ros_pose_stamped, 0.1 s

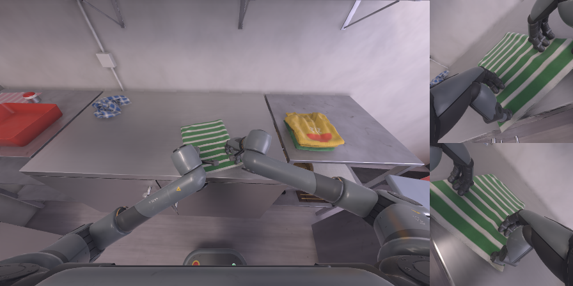R 518 -82 17, -1 -1 -100, 92 39 -1, 50, tips 17 14 124, 27 80 124, 6 80 124, -16 80 121. L 474 83 17, 0 1 -100, -99 -12 0, 50, tips 17 -13 124, 27 -80 125, 6 -80 124, -16 -80 121. Base. Head 0 49. Camera 127 0 555, 66 0 -75, 0 -100 0
right_pose: {position: {x: 0.5179, y: -0.0823, z: 0.0174}, orientation: {x: -0.551, y: -0.835, z: 0.006, w: 0.004}}
right_gripper: {position: 0.0495}
right_thumb: {thumb_x: 0.0167, thumb_y: 0.0138, thumb_z: 0.1235}
right_index: {index_x: 0.0265, index_y: 0.0797, index_z: 0.1245}
right_middle: {middle_x: 0.0056, middle_y: 0.0799, middle_z: 0.1241}
right_ring: {ring_x: -0.0155, ring_y: 0.0798, ring_z: 0.1209}
left_pose: {position: {x: 0.4735, y: 0.0827, z: 0.0172}, orientation: {x: -0.747, y: 0.665, z: 0.006, w: 0.003}}
left_gripper: {position: 0.0498}
left_thumb: {thumb_x: 0.0165, thumb_y: -0.0133, thumb_z: 0.1235}
left_index: {index_x: 0.0265, index_y: -0.0797, index_z: 0.1245}
left_middle: {middle_x: 0.0056, middle_y: -0.0795, middle_z: 0.1245}
left_ring: {ring_x: -0.0155, ring_y: -0.0796, ring_z: 0.1212}
base: {forward: 0.0000, left: 0.0000, turn_left: 0.000}
head: {pan: 0.000, tilt: 0.849}

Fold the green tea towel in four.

right_pose: {position: {x: 0.5188, y: -0.0824, z: 0.0133}, orientation: {x: -0.551, y: -0.835, z: 0.010, w: 0.007}}
right_gripper: {position: 0.0407}
right_thumb: {thumb_x: 0.0168, thumb_y: 0.0179, thumb_z: 0.1235}
right_index: {index_x: 0.0266, index_y: 0.0752, index_z: 0.1245}
right_middle: {middle_x: 0.0056, middle_y: 0.0756, middle_z: 0.1242}
right_ring: {ring_x: -0.0155, ring_y: 0.0750, ring_z: 0.1209}
left_pose: {position: {x: 0.4744, y: 0.0836, z: 0.0131}, orientation: {x: -0.746, y: 0.665, z: 0.009, w: -0.001}}
left_gripper: {position: 0.0407}
left_thumb: {thumb_x: 0.0166, thumb_y: -0.0177, thumb_z: 0.1235}
left_index: {index_x: 0.0266, index_y: -0.0751, index_z: 0.1245}
left_middle: {middle_x: 0.0056, middle_y: -0.0745, middle_z: 0.1245}
left_ring: {ring_x: -0.0155, ring_y: -0.0746, ring_z: 0.1212}
base: {forward: -0.0001, left: 0.0000, turn_left: 0.000}
head: {pan: -0.002, tilt: 0.849}
